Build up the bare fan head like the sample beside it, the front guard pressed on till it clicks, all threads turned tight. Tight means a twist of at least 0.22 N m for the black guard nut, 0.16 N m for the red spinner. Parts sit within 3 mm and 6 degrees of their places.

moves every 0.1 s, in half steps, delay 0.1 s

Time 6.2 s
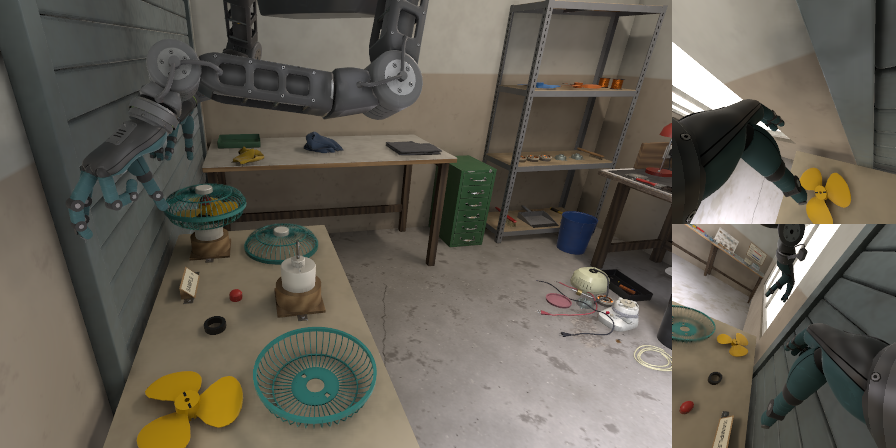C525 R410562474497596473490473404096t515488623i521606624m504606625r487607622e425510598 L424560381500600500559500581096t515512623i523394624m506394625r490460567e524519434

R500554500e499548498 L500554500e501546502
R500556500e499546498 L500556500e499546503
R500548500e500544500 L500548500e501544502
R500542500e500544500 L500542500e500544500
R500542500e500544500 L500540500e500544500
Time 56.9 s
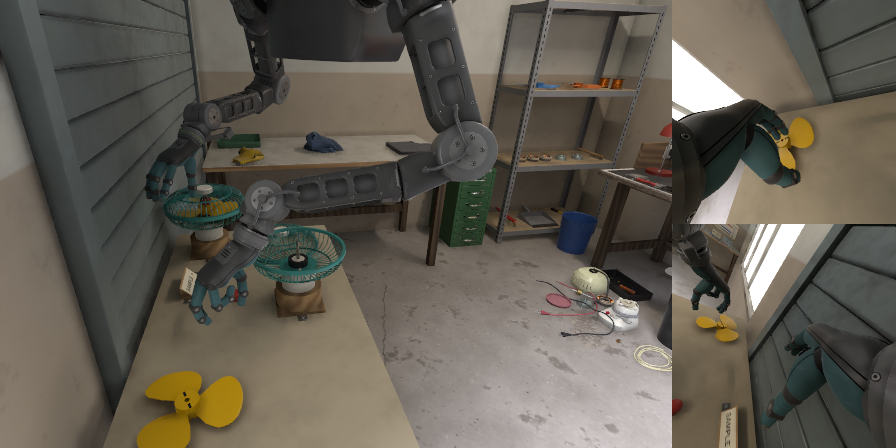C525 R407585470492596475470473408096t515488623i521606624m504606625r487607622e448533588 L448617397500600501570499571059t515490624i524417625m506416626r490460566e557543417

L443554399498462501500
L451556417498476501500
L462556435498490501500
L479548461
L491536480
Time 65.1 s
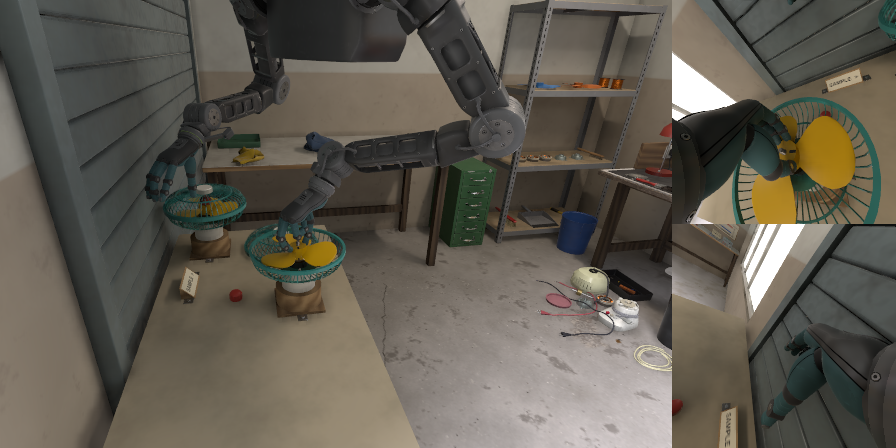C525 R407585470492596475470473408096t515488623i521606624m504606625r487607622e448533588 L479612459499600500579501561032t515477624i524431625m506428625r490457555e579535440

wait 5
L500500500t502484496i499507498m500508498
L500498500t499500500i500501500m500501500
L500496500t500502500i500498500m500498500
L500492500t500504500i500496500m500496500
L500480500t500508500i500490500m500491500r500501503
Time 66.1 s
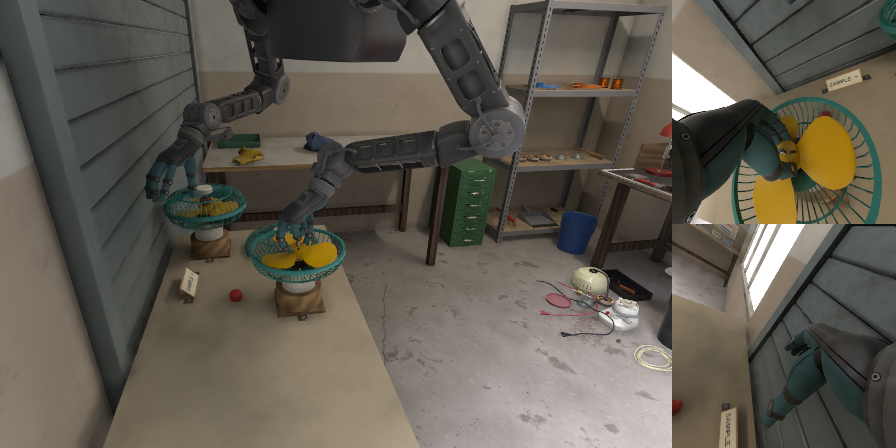C525 R407585470492596475470473408096t515488623i521606624m504606625r487607622e448533588 L479611459499600500579501561036t515480624i524430625m506427625r490457555e579535440

L496470501500504500500t500508500m500492500r500502506e503496489
L481460500500516500500t500504500m500497500r500502508e494502475
L461460496500530500500r500502506
L439470495500552500500r500501504
L424486494500572500500r500500503
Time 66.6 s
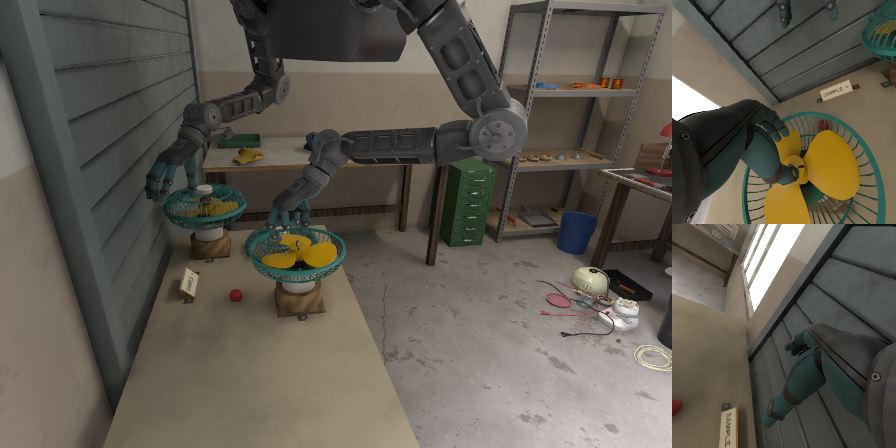C525 R407585470492596475470473408096t515488623i521606624m504606625r487607622e448533588 L474603459499600500587501549051t515486624i524421625m506420625r490460564e579536436

L422496492500582500500
L426500493502586499500e410510380
L433504495502586499500e398500376
L434508492502588499500e388488383
L437512495502588499500e378480397
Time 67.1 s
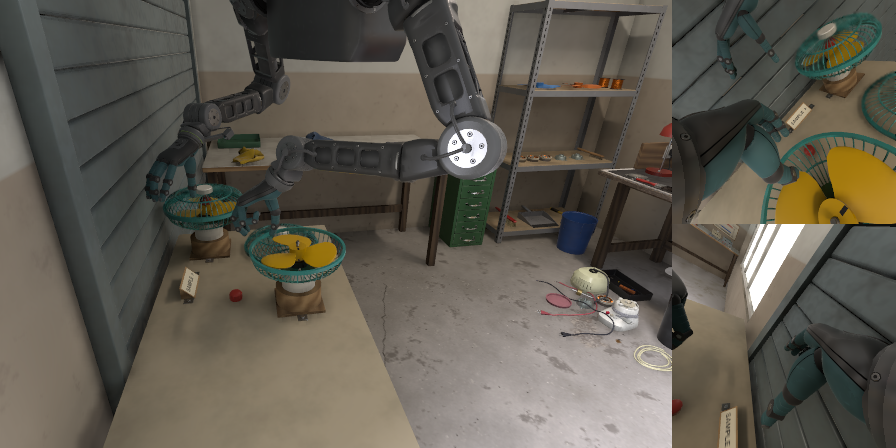C525 R407585470492596475470473408096t515488623i521606624m504606625r487607622e448533588 L455602458499600499598500478050t515486624i524421625m506421625r490460566e559540410

L437518495502588499500
L444530497502586499500
L451540497502586499500
L463554502502586499500e372476481
L473564502502586499500e384490513
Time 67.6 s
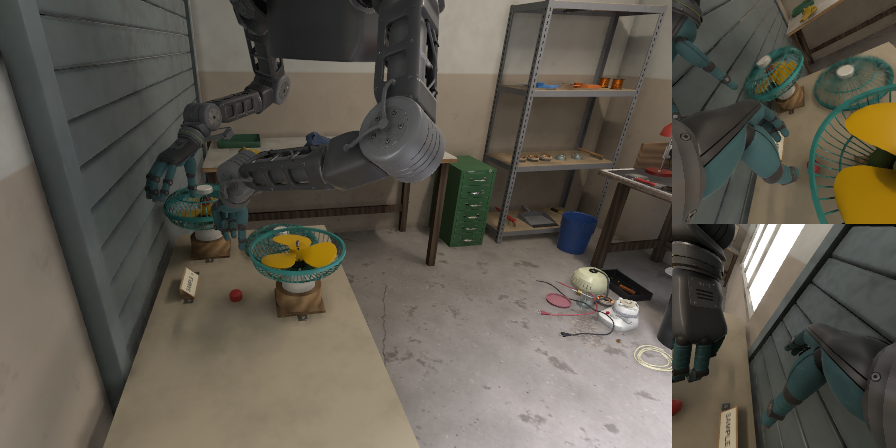C525 R407585470492596475470473408096t515488623i521606624m504606625r487607622e448533588 L441610458500600499554500416050t515486624i524421625m506421625r490460566e526533390

L486576509502586499500e397508540
L491582511500582500500
L494584513500564500500
L497578509500542500500
L499562503500520500500
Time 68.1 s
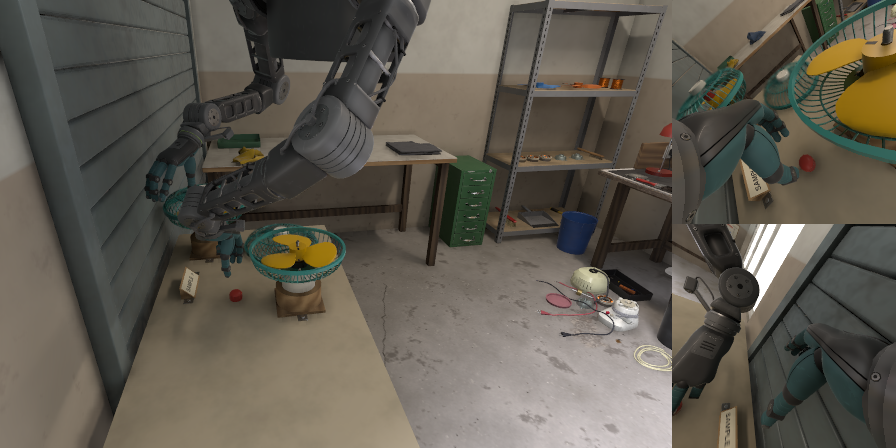C525 R407585470492596475470473408096t515488623i521606624m504606625r487607622e448533588 L438630460500600500491500400050t515486624i524421625m506421625r490460566e501534400

L500542500
L499520498
hold
hold
L502500499
hold
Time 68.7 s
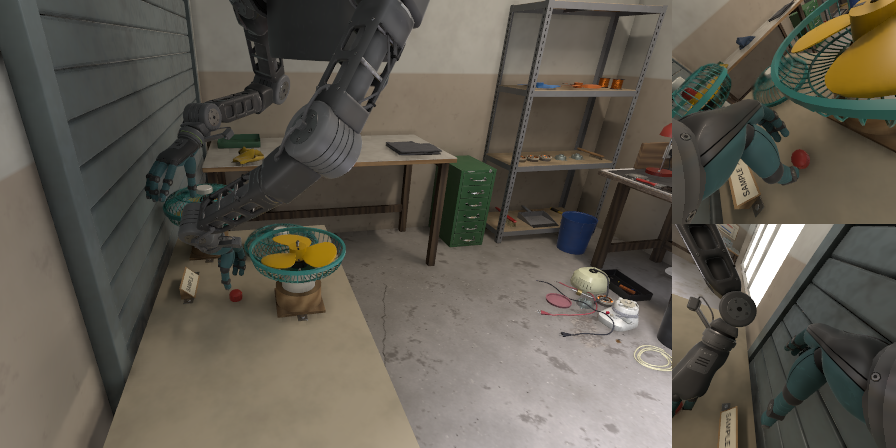C525 R407585470492596475470473408096t515488623i521606624m504606625r487607622e448533588 L438637460500600500486500401050t515486624i524421625m506421625r490460566e497537408

hold
hold
L499518503
L497534505t500490499i499504500m500504499r500500499
L496548508t500497500i500503500m500503500r500501500
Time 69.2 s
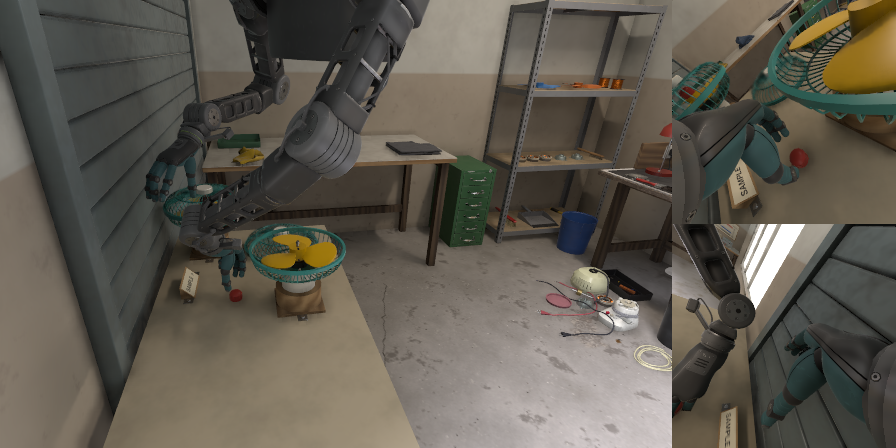C525 R407585470492596475470473408096t515488623i521606624m504606625r487607622e448533588 L438639460500600500486500401050t515486624i524421625m506421625r490460566e497538409

L495552504501498502500t501486499i499507500m500507499r500500499
L498546501t500501501i500500501m500499501r500500501
L500530500t500503501m500499501
L500514500i500498500
hold
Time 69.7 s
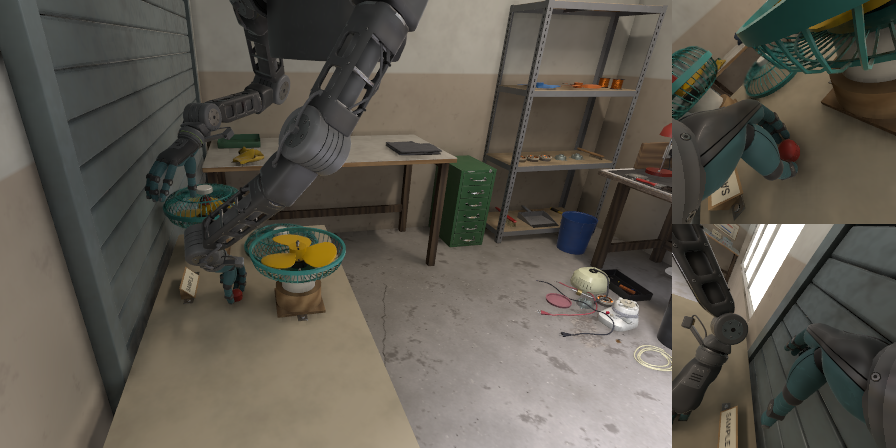C525 R407585470492596475470473408096t515488623i521606624m504606625r487607622e448533588 L437650461500600500487500401042t515481625i523424626m506424625r490460566e493541420

hold
Lt499502500
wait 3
Lt500494500i500506500m500507500
Lt500495499i500502500m500503499
Lt501483497i500507499m500507498r500500497
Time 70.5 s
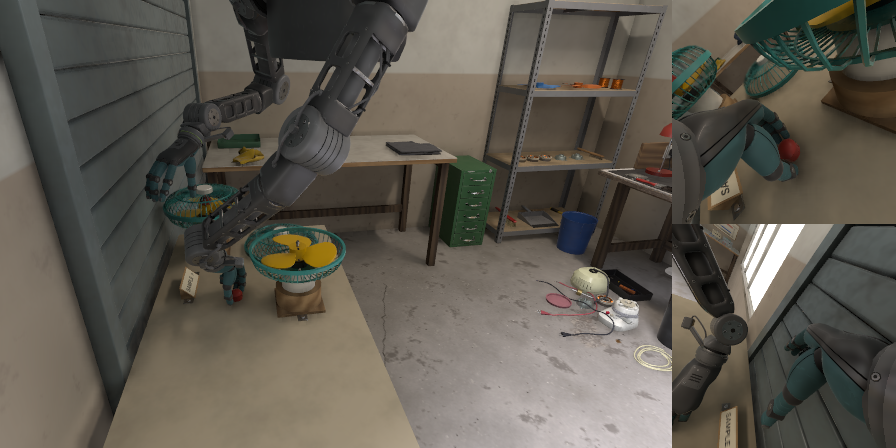C525 R407585470492596475470473408096t515488623i521606624m504606625r487607622e448533588 L437650461500600500487500401039t515481625i523427625m506427626r490460566e493541421

L501500502t502473492i499512497m500511496
Lt502474492i499513497m500513496r500500497
Lt502479493i499515497m500511497r500500497
L500496500t502483495i499514497m500508498r500500497
L499480503t502487497i498511498m500505499r500500497
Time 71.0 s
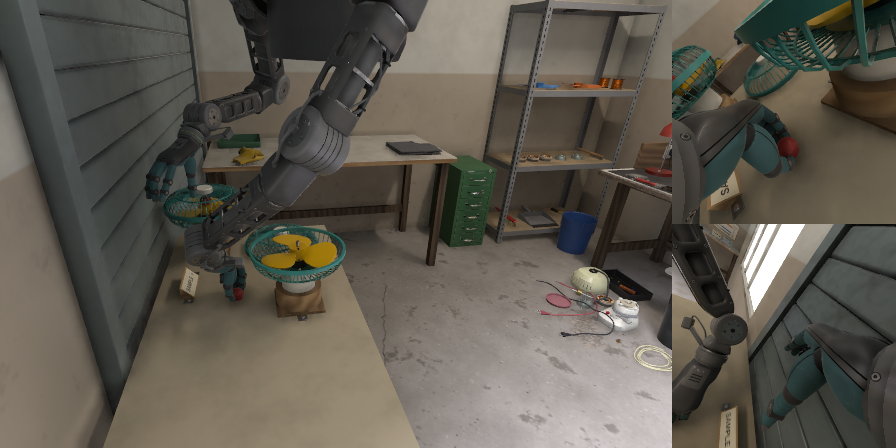C525 R407585470492596475470473408096t515488623i521606624m504606625r487607622e448533588 L437650461500600500487500401023t515469623i524430625m506433624r490460562e493541421

L498462507500498500500t502486496i498509498r500500497e513490456
L496436520500484500500e529486434
L498420532500466500500r500499497e543484425
L501416540500446500500
L503420541500432500500t502483494i499511497m500506498e567496446
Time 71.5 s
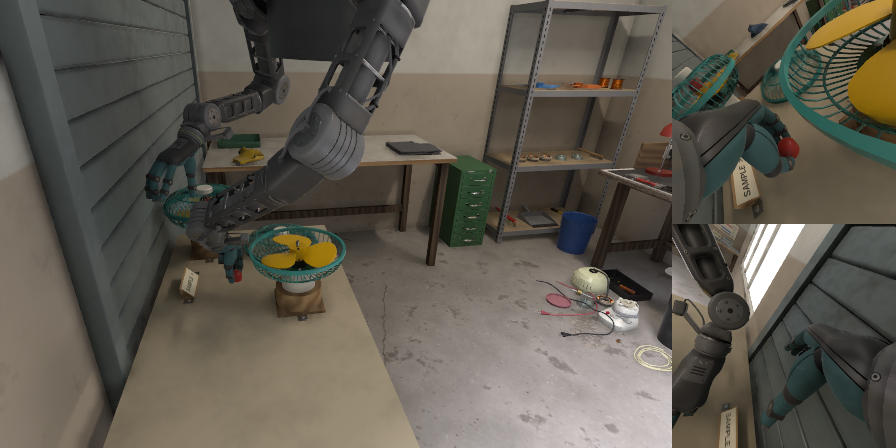C525 R407585470492596475470473408096t515488623i521606624m504606625r487607622e448533588 L437636466499600499503499400023t515470623i524430625m506433624r490459558e498538409

L504426539502426499500t503480493i498513496m500507497r500499499e581512471
L508432535502424499500t503478492i498514496m500509497e591522495
L511438528502424499500r500499499e598530516
L516440522501424502500t503476492i498516496m499510497r500499499
L525446513500424500500
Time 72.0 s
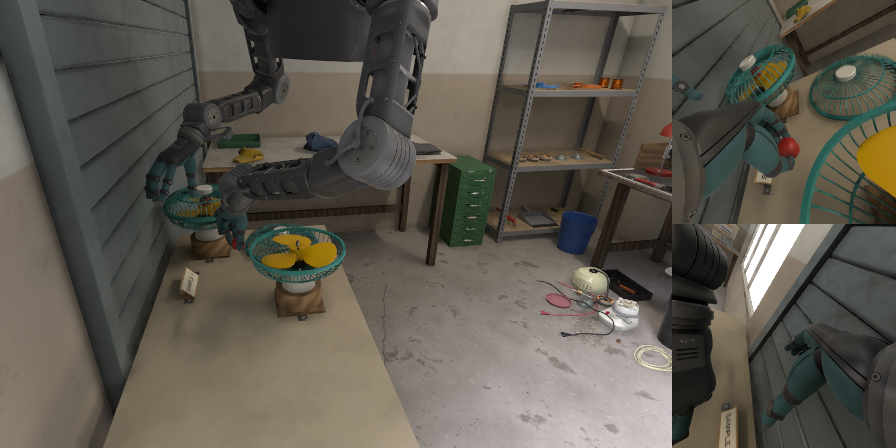C525 R407585470492596475470473408096t515488623i521606624m504606625r487607622e448533588 L439618474500600500563500422022t515470623i524430625m506434624r490458556e519541403

L534450506500424500500
L542458499500424500500
L548466493498424501500
L553474487497422499500
L557480481497422499500
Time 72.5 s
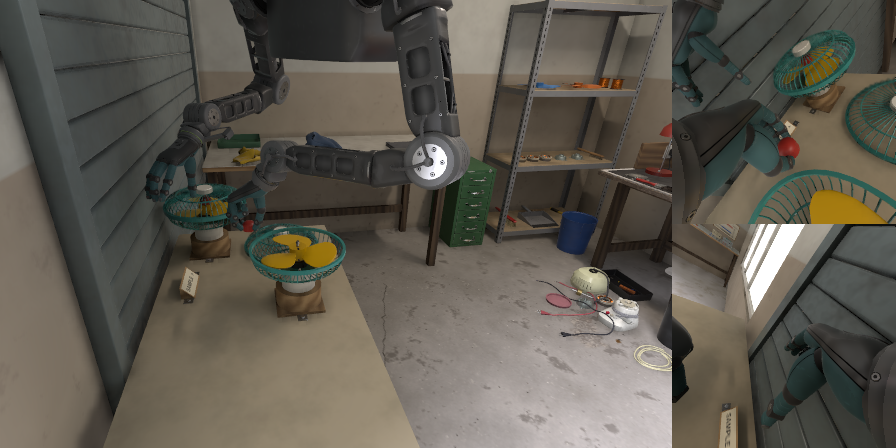C525 R407585470492596475470473408096t515488623i521606624m504606625r487607622e448533588 L448606474499600500598501478022t516469623i524430625m505435624r490457555e548547420

L562484477497424499500
L565490474497424499500e577474580
L570494469499424498500
L574498463500426500500
L577502460497440499500
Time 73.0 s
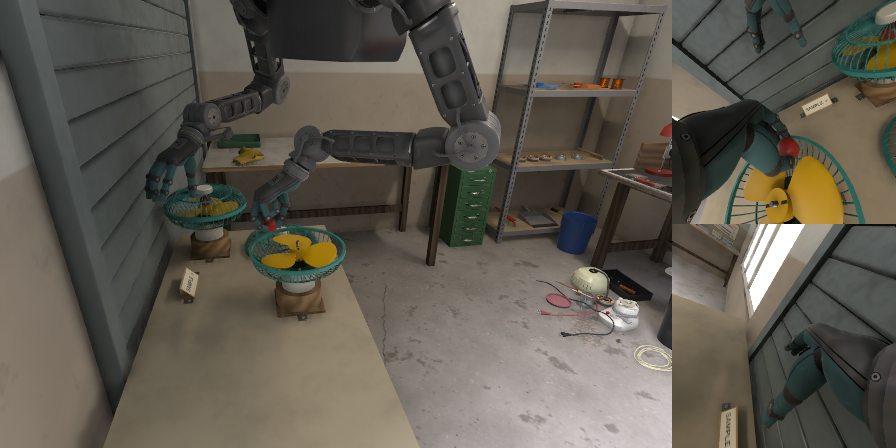C525 R407585470492596475470473408096t515488623i521606624m504606625r487607622e448533588 L465603467500600501589500545022t516469623i524430625m505435624r490457555e570542441

L575506458497456499500
L558506466499476498500
L541504476t502479492m501508497
L520502489t501485495i498513496m501505498
hold
